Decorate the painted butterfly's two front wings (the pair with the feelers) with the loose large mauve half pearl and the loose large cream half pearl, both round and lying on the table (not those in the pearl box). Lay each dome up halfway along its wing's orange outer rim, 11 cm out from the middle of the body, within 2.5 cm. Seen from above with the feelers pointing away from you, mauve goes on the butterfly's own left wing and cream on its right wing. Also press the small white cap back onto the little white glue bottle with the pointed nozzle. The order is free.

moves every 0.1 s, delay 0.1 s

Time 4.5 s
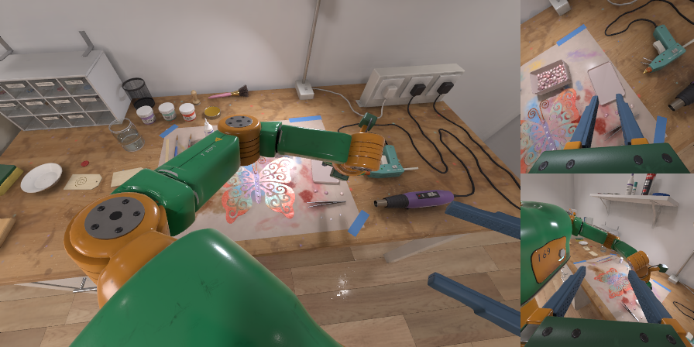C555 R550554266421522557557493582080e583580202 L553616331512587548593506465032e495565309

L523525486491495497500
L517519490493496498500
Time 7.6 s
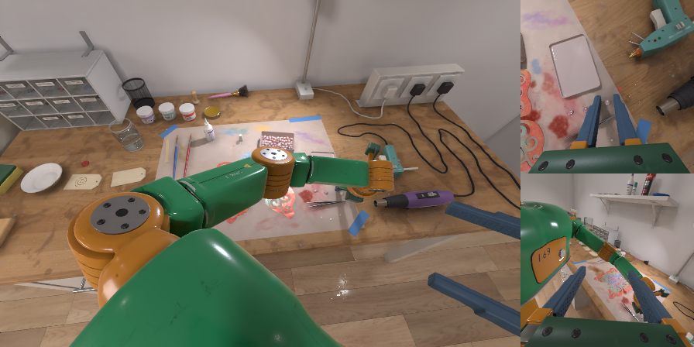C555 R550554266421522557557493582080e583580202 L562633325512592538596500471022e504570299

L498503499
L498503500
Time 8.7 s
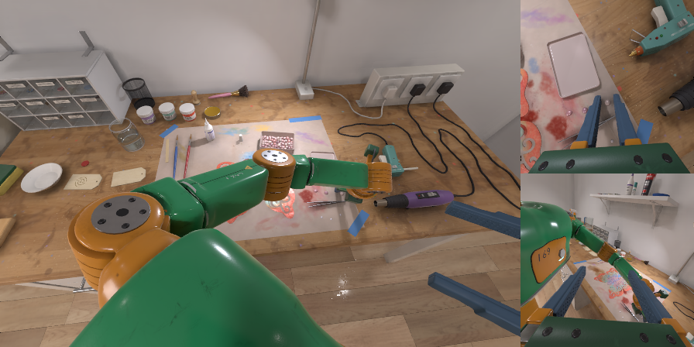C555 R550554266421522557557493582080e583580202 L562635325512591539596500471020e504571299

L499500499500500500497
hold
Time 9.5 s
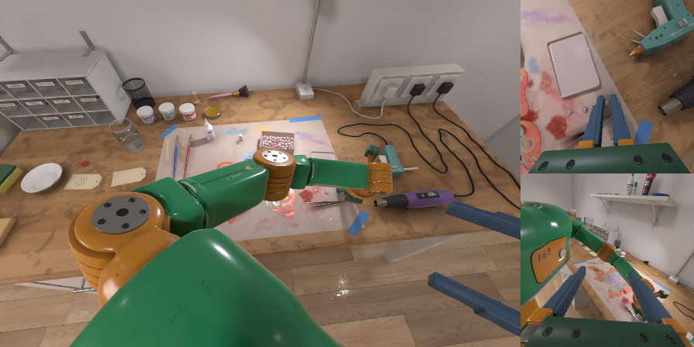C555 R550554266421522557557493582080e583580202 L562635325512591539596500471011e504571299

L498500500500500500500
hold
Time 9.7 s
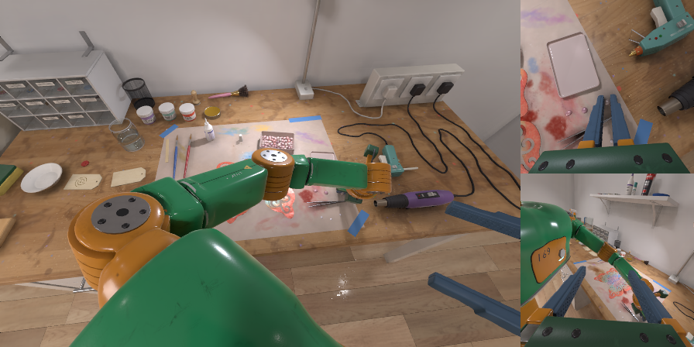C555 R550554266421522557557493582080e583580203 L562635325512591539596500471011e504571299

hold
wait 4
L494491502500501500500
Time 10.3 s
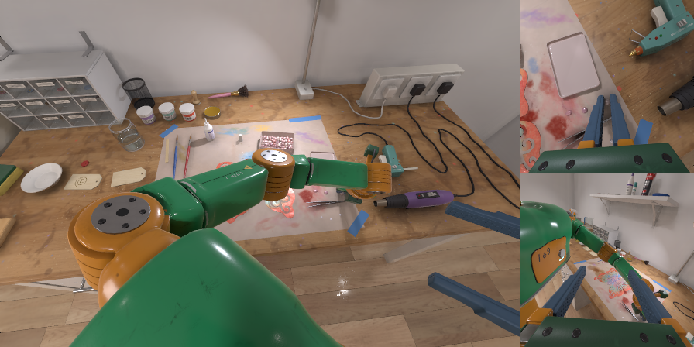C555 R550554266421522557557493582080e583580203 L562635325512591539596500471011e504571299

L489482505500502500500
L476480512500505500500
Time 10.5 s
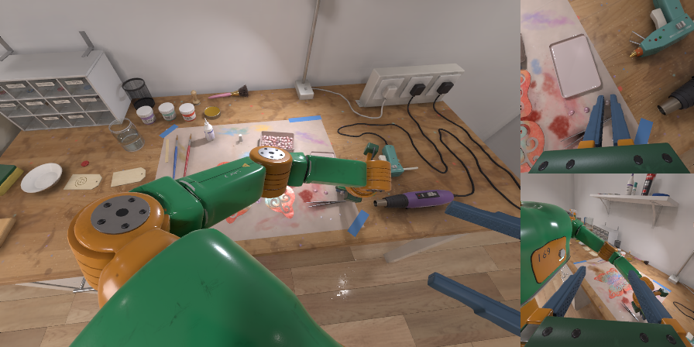C555 R550554266421522557557493582080e582580202 L560631326512591538595500469011e501570302

L464484519500508500500
L456490525500510500500
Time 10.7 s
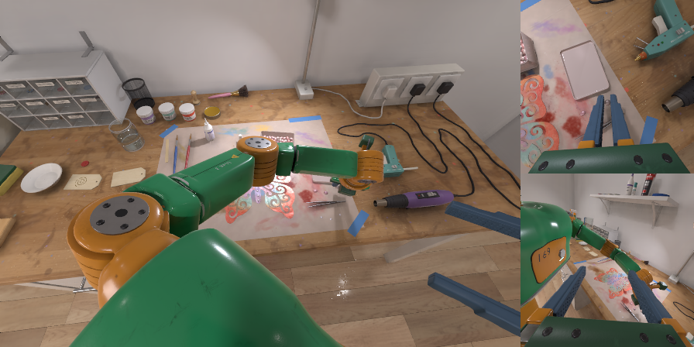C555 R550554266421521557557493582080e583580202 L552627331516591538593499462011e493569309

L453496527500510501500
L452500527500510501500
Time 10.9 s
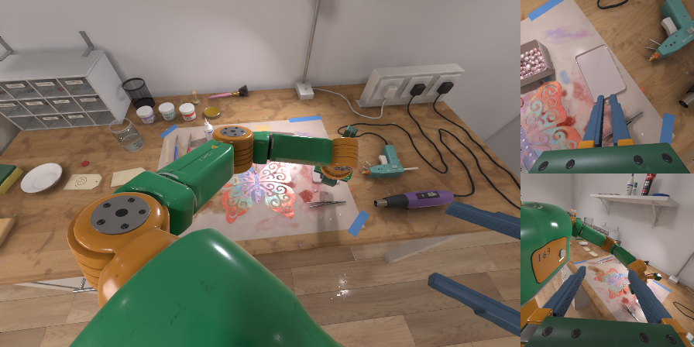C555 R550554266421521557557493582080e583580202 L545626336518591537590499457011e482569313

L453502526500510501500
L458505524500509501500
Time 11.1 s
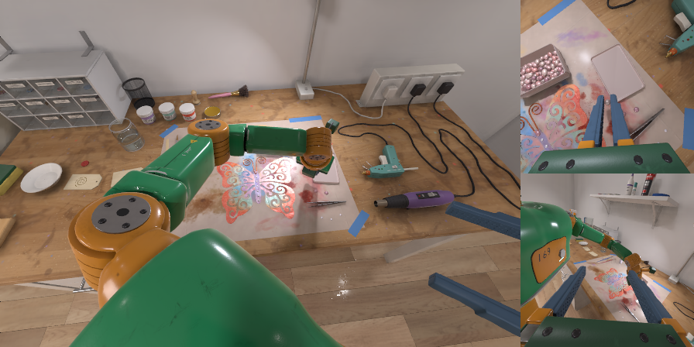C555 R550554266421521557557493582080e583580202 L536627342521591535587499451011e472568316

L465508520500507501500
L477512513500504501500
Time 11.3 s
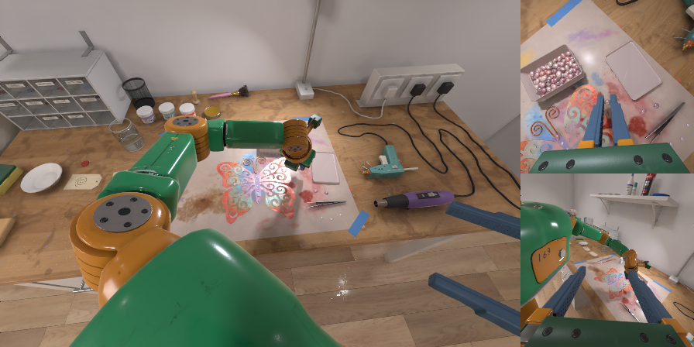C555 R550554266421522557557493582080e583580202 L529628346523591534584499446011e464567316

L486513507
L494509502
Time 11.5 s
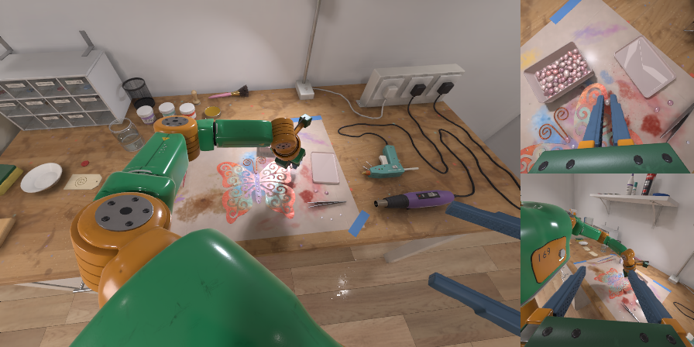C555 R550554266421522557557493582080e583580202 L526631348523591534583499444011e462568315

L498503500
hold
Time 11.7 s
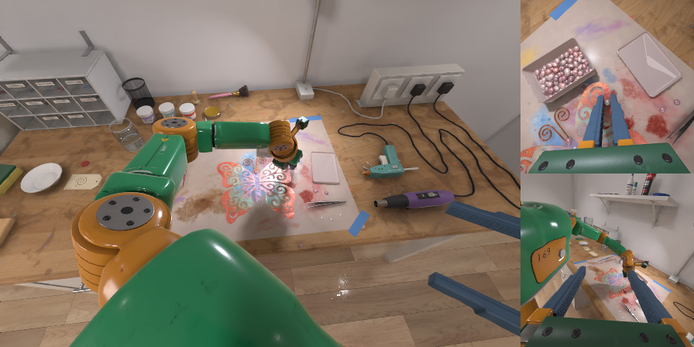C555 R550554266421522557557493582080e583580202 L525632348523591534583500445011e462568315

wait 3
L500499499
L501499499
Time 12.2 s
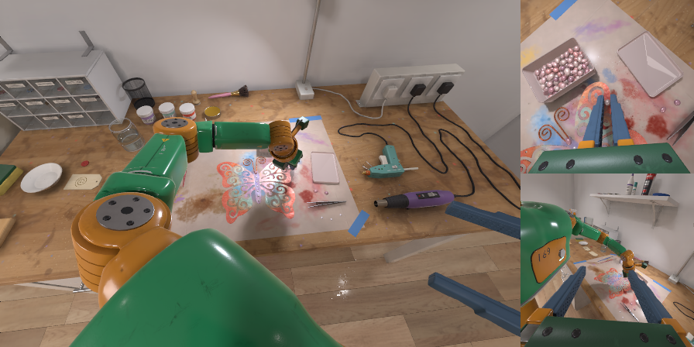C555 R550554266421522557557493582080e583580202 L525632348523591534583500445011e462568315

hold
hold
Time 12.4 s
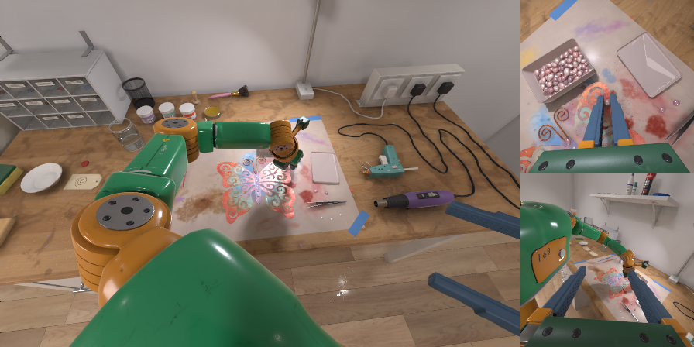C555 R550554266421522557557493582080e583580202 L525632348523591534583500445011e462568315

hold
L499501500
L499502501
L499503502
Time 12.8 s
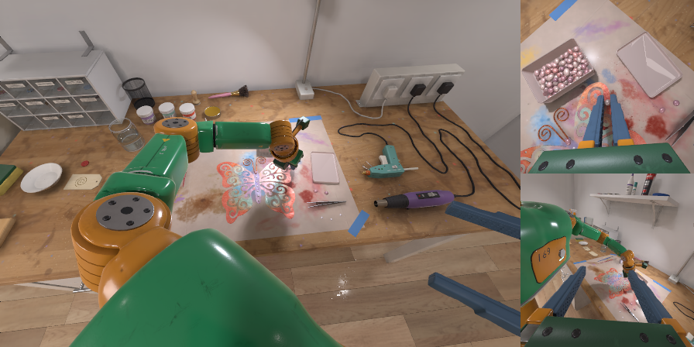C555 R550554266421522557557493582080e583580202 L525632348523591534583500445011e462568315

L500504503
L500504502
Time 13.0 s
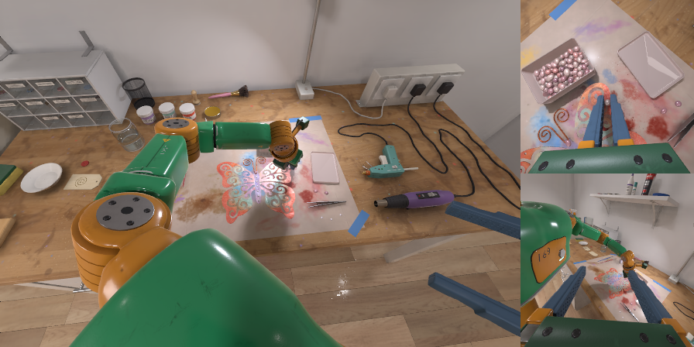C555 R550554266421522557557493582080e583580202 L525633349523591534583500445011e463569315

L499503500
L499502499
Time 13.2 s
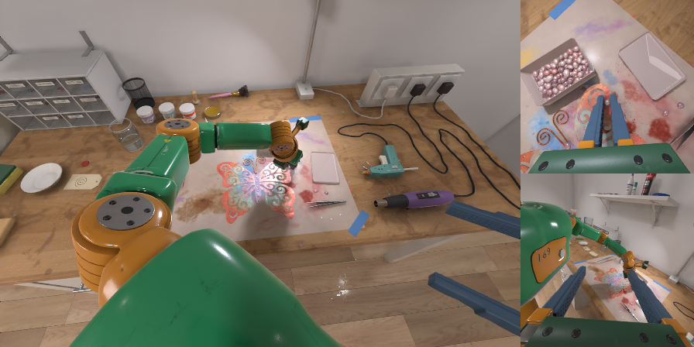C555 R550554266421522557557493582080e583580202 L525634350523591534583500445011e463569315

L499503499
L499500499
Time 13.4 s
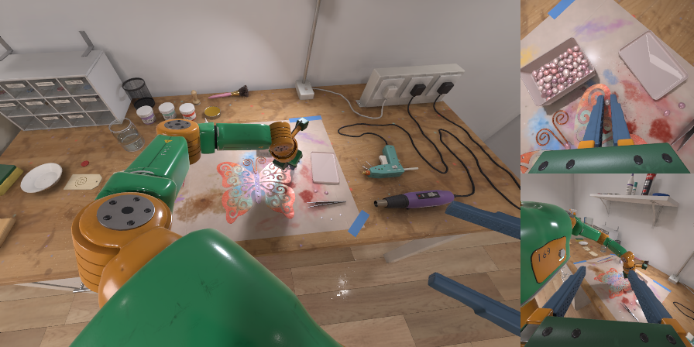C555 R550554266421522557557492582080e583580202 L525634350523591534583500445011e463569315

hold
hold
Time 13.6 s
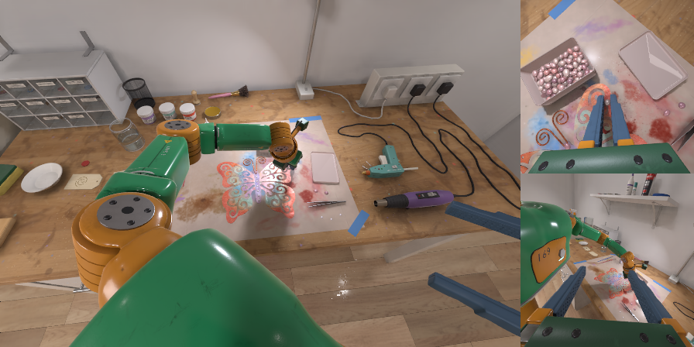C555 R550554266421522557557493582080e583580203 L525634350523591534583500445011e463569315

hold
hold
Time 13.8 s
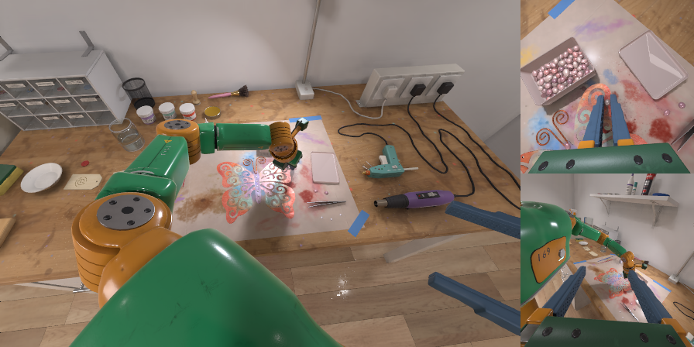C555 R550554266421522557557493582080e583580202 L525634350523591534583500445011e463569315

hold
L500500500500500500511
hold
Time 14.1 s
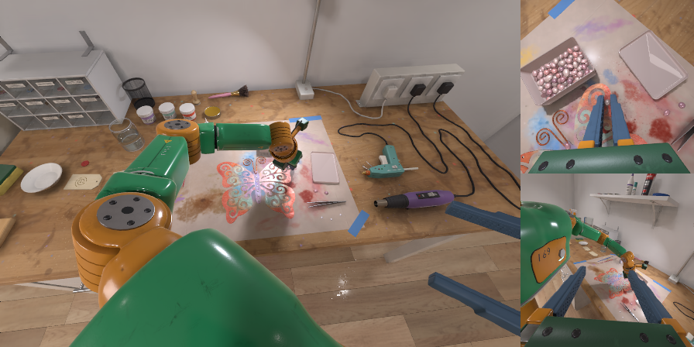C555 R550554266421522557557493582080e583580202 L525634350523591534583500445020e463569315

hold
hold
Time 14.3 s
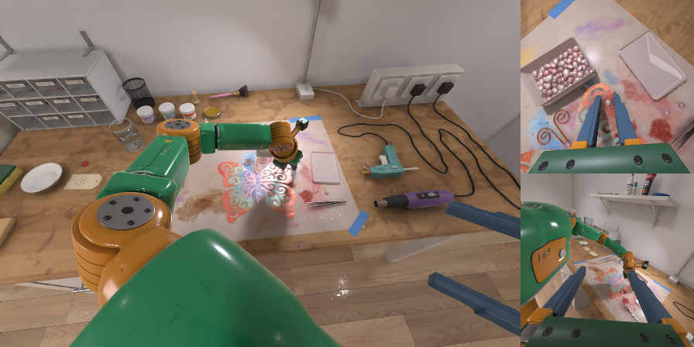C555 R550554266421522557557493582080e583580202 L525634350523591534583500445022e463569315

hold
L499500499
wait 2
L501491498500501501504
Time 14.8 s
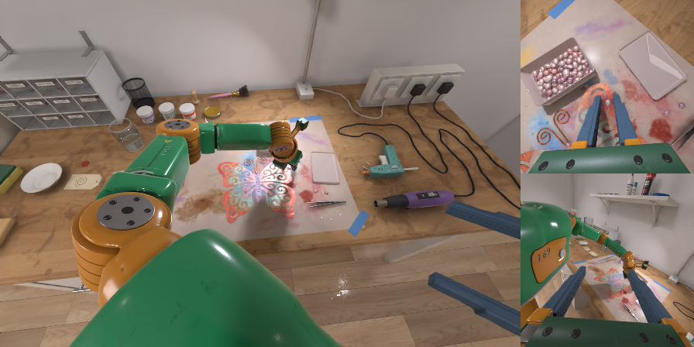C555 R550554266421522557557493582080e583580202 L525634350523591534583500445022e463569315

L503482495
L511477488500501500500
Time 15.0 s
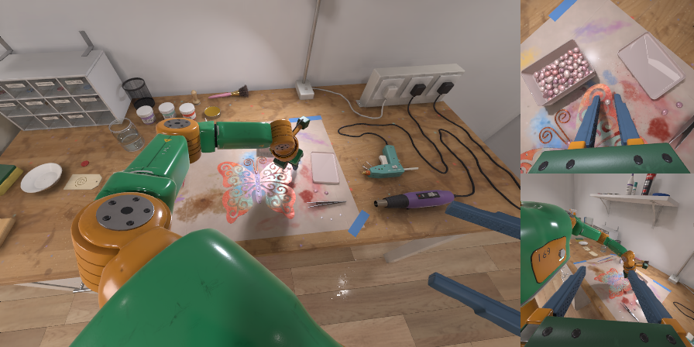C555 R550554266421522557557493582080e583580202 L526629348522591534583500444026e463567316

L521477480500502500500
L530484473500503500500
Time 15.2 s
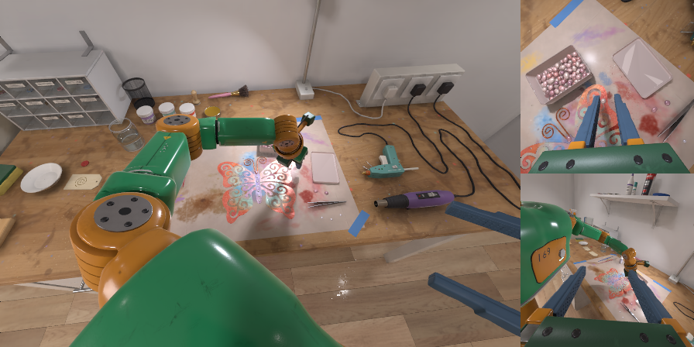C555 R550554266421522557557493582080e583580202 L530626345523591533582500443026e466566316

L535492469500503500500
L536499467500503500500
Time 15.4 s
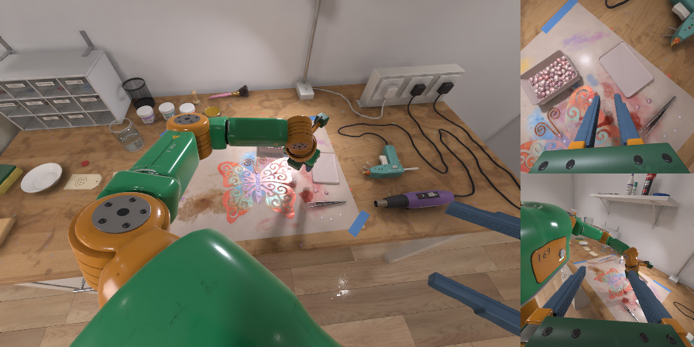C555 R550554266421522557557493582080e583580202 L538624339523591533581501441026e472567316

L534503468500503499500
L528508473500503499500
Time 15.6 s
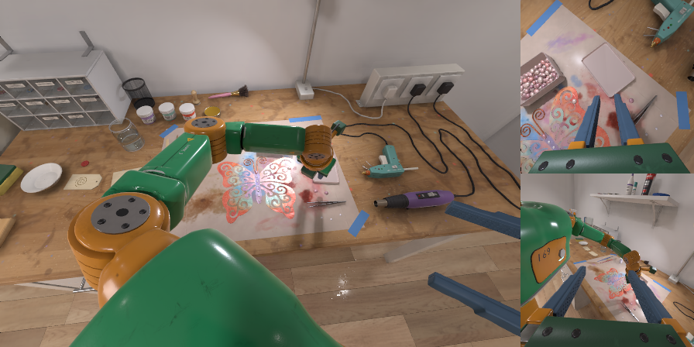C555 R550554266421522557557493582080e583580202 L545624332524591533580501440026e479568314

L522512479
L513514486
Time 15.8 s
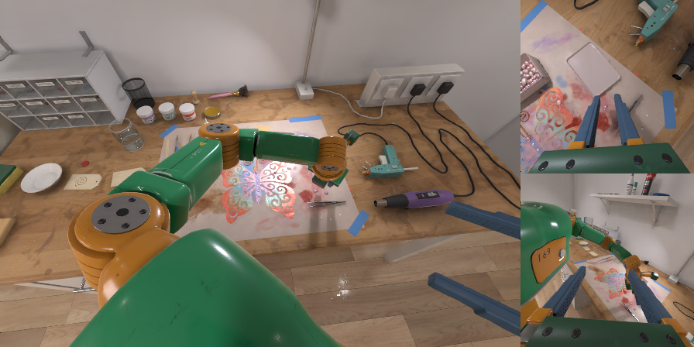C555 R550554266421522557557493582080e583580202 L550627327524591533579501439026e484570312

L506514493499501499500
L501509497
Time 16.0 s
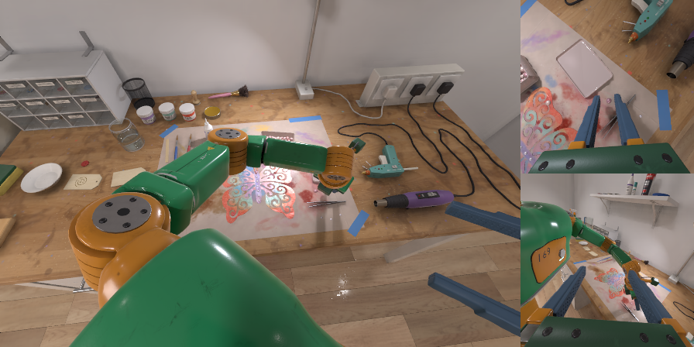C555 R550554266421522557557493582080e583580202 L551630326524591532579501438026e485571311

hold
L499500500
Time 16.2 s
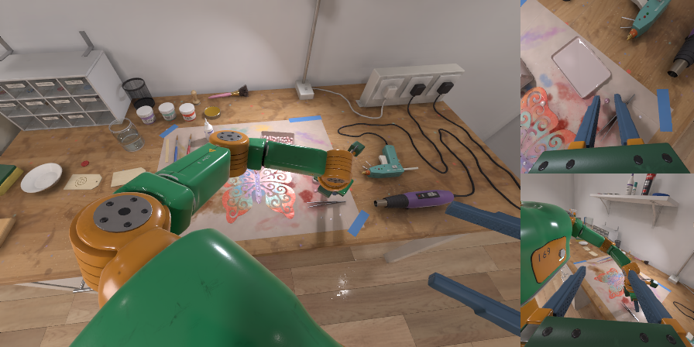C555 R550554266421522557557493582080e583580202 L552631325525592532578500438026e485572311

hold
hold
L499500500500500500497
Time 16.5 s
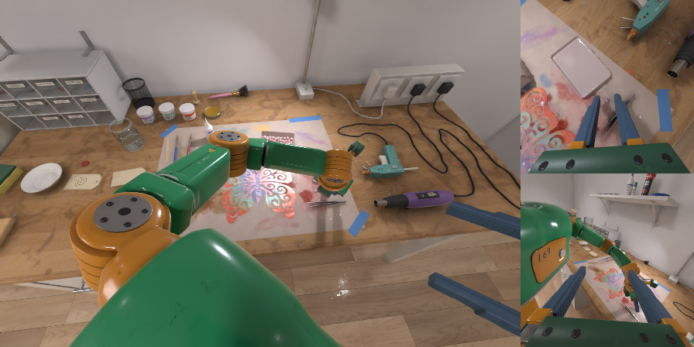C555 R550554266421522557557493582080e583580202 L552631326525592532578500438026e485572311

L499502500500500500496
L499504501
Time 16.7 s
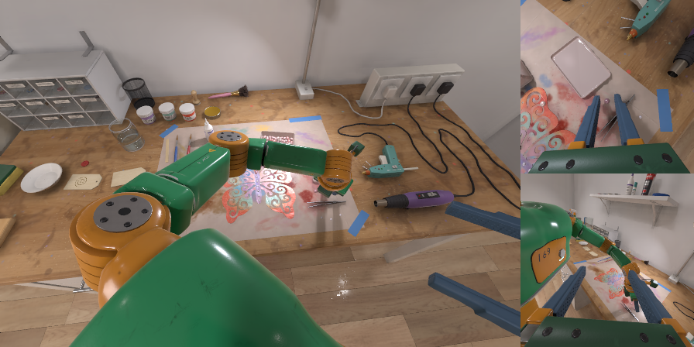C555 R550554266421522557557493582080e583580202 L552631326525592532578500438022e485572311

L499505501
L499505501500500499500
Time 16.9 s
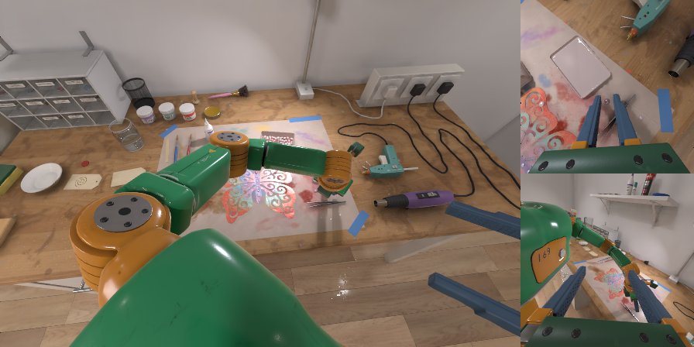C555 R550554266421522557557493582080e583580202 L552632326525592532578500438022e485572311

L499505500
L499505500
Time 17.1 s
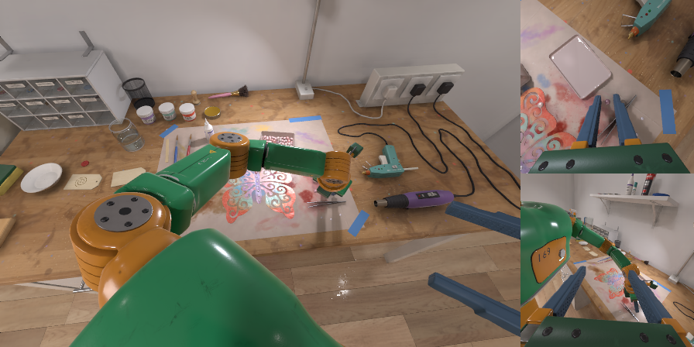C555 R550554266421522557557493582080e583580202 L552633326525591532578500438022e485573311

L499504499
L499504499
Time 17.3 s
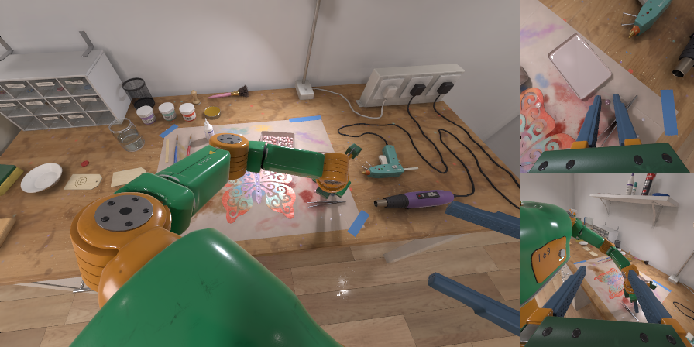C555 R550554266421522557557493582080e583580202 L552634326525591532578500438022e485573310

L499503499
L499504500
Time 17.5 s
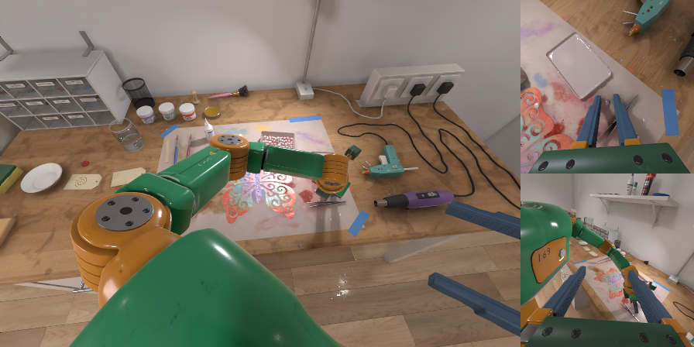C555 R550554266421522557557492582080e583580202 L552634326525591532578500438022e485574310

L499500500
hold
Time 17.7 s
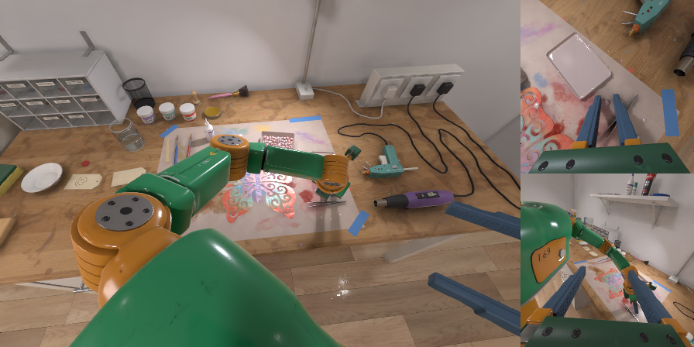C555 R550554266421522557557492582080e583580203 L552635327526591532578500438022e486574311

hold
hold
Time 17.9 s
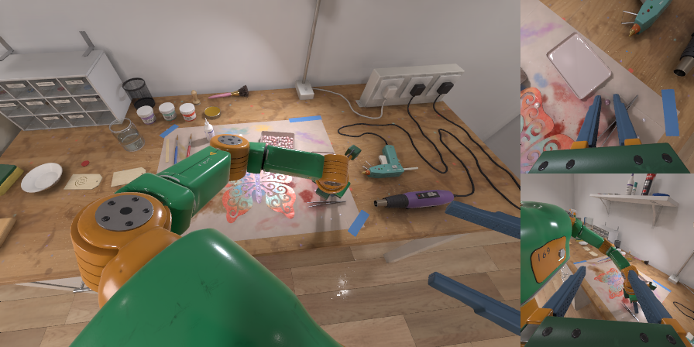C555 R550554266421522557557493582080e583580202 L552634326525591532578500438022e485573310

hold
hold
L499500500500500500497
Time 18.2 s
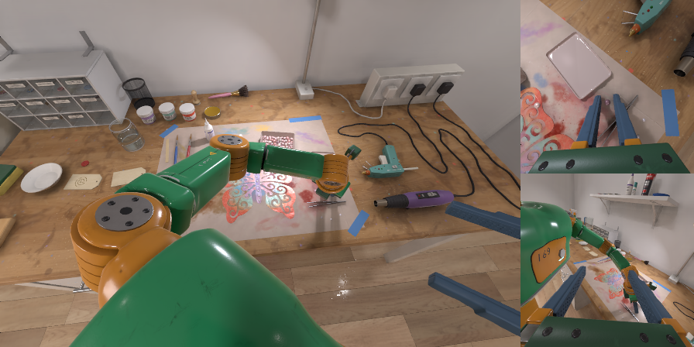C555 R550554266421522557557493582080e583580202 L552634326525591532578500438022e485573310

hold
hold
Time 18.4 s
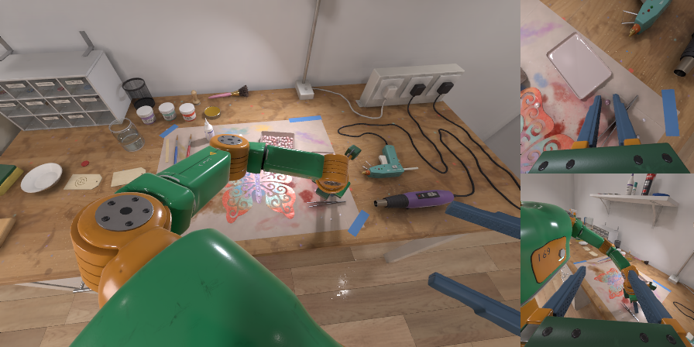C555 R550554266421522557557493582080e583580202 L552634326525591532578500438019e485573310

L499500499500500500497
hold
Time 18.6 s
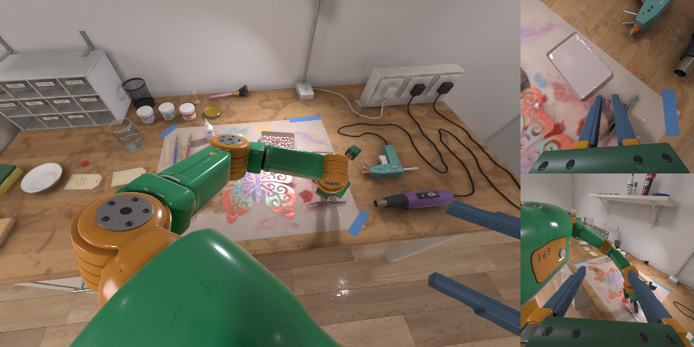C555 R550554266421522557557493582080e583580202 L552634326525591532578500438016e485573310

L499500499500500500497
hold
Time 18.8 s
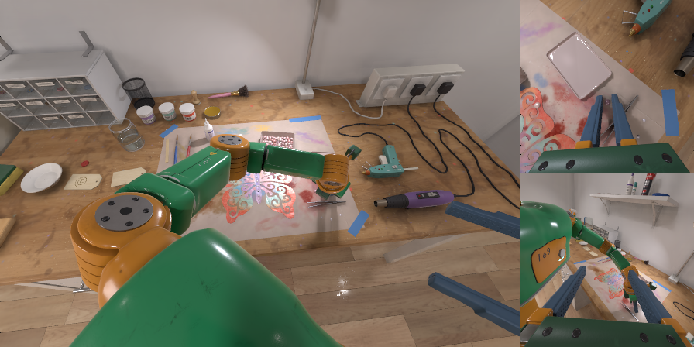C555 R550554266421522557557493582080e583580202 L552634326525591532578500438013e485573310

L499500500500500500497
hold
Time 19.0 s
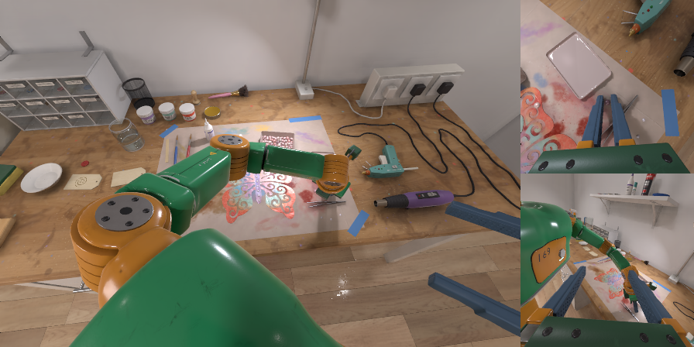C555 R550554266421522557557493582080e583580202 L552634326525591532578500438011e485573310

hold
hold
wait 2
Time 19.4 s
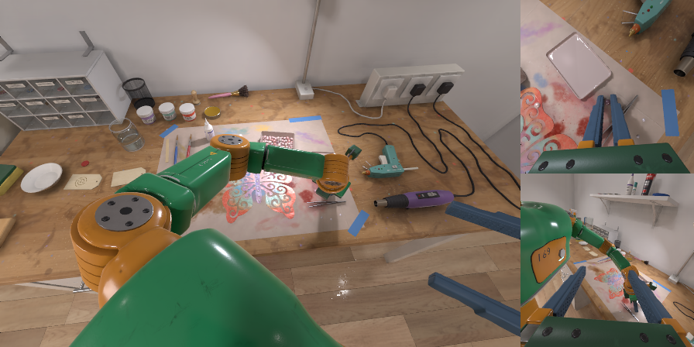C555 R550554266421522557557493582080e583580202 L552634326525592532578500438011e485573310

hold
L498501500
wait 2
